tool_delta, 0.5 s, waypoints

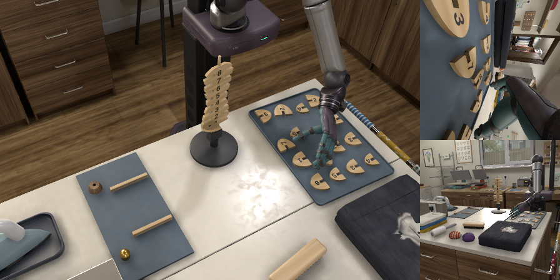R 305 1029 854, -72 59 -36, 45 -1 -90, 96, tips 15 -12 123, 21 105 125, 4 107 125, -12 107 122, -28 105 102. Base. Camera 1950, 1 75 66, 100 -1 0

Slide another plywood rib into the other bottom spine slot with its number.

R502502504500499499500t500500501i500502499m500494500r500499500l500500500 B500499500
